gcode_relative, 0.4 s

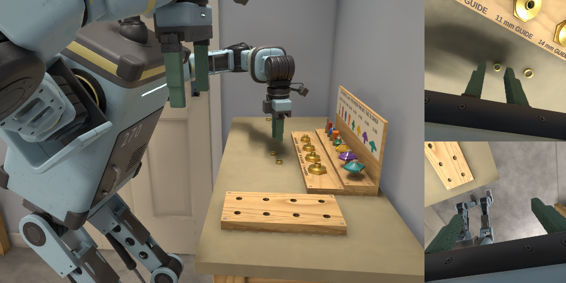R 349 -275 301, 1 -1 -100, 0 -100 1, 110. L 448 242 61, 0 1 -100, 34 -94 -1, 30. Base. Camera 509 -751 396, -25 91 -33, 97 25 -4

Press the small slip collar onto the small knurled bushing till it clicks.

T1 G91 G1 X-0.2 Y0.4 Z-0.2
T2 G91 G1 X-9.6 Y-8.1 Z-11.9 A-0.3 B0.0 C1.4 S30.4
